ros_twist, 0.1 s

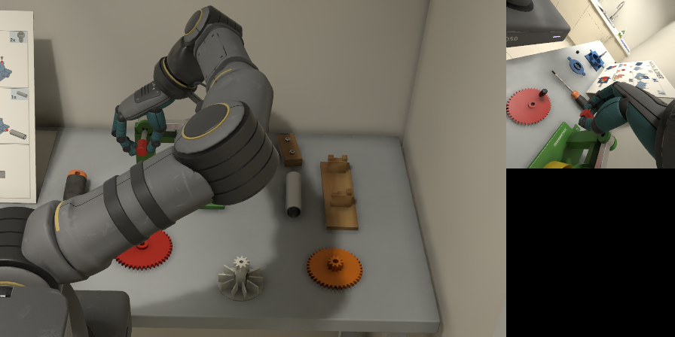R 405 -98 136, 5 0 -100, -4 100 0, 13, tips 12 27 104, 17 52 105, 3 52 105. Base. Camera -568 -226 911, 77 -3 -64, -1 -100 4

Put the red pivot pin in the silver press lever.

twist: {linear: {x: 0.025, y: 0.000, z: -0.002}, angular: {x: 0.00, y: 0.00, z: 0.00}}
gripper: {position: 0.000}
thumb: {thumb_x: 0.000, thumb_y: 0.000, thumb_z: 0.000}
index: {index_x: 0.000, index_y: 0.000, index_z: 0.000}
middle: {middle_x: 0.000, middle_y: 0.000, middle_z: 0.000}
cmd_vel: {linear: {x: 0.000, y: 0.000}, angular: {z: 0.00}}
